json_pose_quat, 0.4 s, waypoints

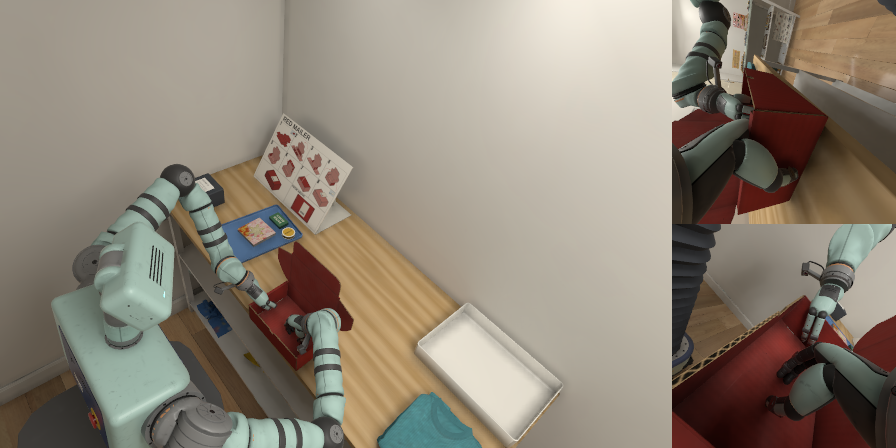R 468 -34 814, 0 0 -100, -4 100 0, 26, tips 12 22 104, 17 60 105, 4 60 105. L 468 106 823, 52 2 -86, -7 100 -2, 5, tips 10 -29 103, 18 -45 104, 3 -46 104. Base. Camera 4 -562 2012, 52 48 -70, 75 -65 11
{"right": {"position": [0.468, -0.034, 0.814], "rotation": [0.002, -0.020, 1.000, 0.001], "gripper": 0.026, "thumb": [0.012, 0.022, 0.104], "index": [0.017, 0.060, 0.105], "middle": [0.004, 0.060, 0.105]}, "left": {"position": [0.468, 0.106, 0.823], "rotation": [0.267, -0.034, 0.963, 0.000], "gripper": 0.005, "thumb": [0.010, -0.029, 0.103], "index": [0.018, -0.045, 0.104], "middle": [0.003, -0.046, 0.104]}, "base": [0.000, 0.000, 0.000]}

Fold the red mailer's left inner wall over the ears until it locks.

{"right": {"position": [0.468, -0.036, 0.807], "rotation": [0.000, -0.021, 1.000, -0.001], "gripper": 0.029, "thumb": [0.012, 0.019, 0.104], "index": [0.018, 0.060, 0.106]}, "left": {"position": [0.469, 0.109, 0.814], "rotation": [0.264, -0.034, 0.964, 0.001], "gripper": 0.010, "thumb": [0.009, -0.025, 0.104], "index": [0.018, -0.048, 0.105], "middle": [0.003, -0.050, 0.104]}}
